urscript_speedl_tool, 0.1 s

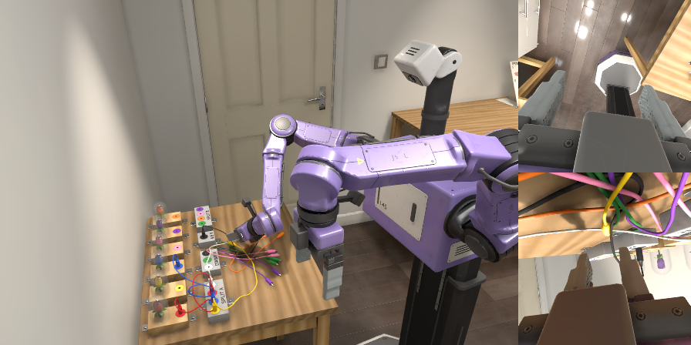R -132 827 1096, -61 59 53, -65 0 -76, 36. L 78 500 535, 0 100 0, -36 0 93, 94. Base. Camera 882, -3 47 88, 100 6 0

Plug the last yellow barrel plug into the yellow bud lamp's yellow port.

speedl(in_tool([-0.007, -0.006, 0.007, 0.01, -0.03, -0.02]), a=5) # right
rq_move(206) # right
speedl(in_tool([0.000, 0.000, 0.000, 0.00, 0.00, 0.00]), a=5) # left
rq_move(0) # left
set_base([0.000, 0.000, 0.00])
